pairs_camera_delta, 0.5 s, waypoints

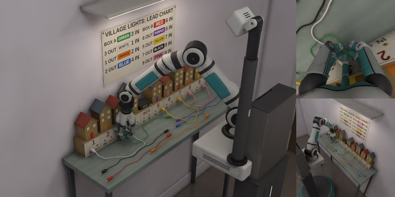R -118 190 2307, -6 84 53, -74 -39 54, 18, tips 0 -17 147, 15 -5 146, 11 13 147, -11 13 147, -15 -5 147. Base. Camera 2229, 1 -86 -50

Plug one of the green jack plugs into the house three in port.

position x=-5 y=-3 z=+4 rotation rx=+3.9 ry=-2.0 rz=+3.5 grip=-2 thumb thumb_x=+0 thumb_y=+0 thumb_z=-1 index index_x=+0 index_y=+0 index_z=+0 middle middle_x=-23 middle_y=-1 middle_z=-9 ring ring_x=+23 ring_y=-1 ring_z=-9 little little_x=-1 little_y=+0 little_z=+0 | base forward=+0 left=+0 turn_left=+0.0
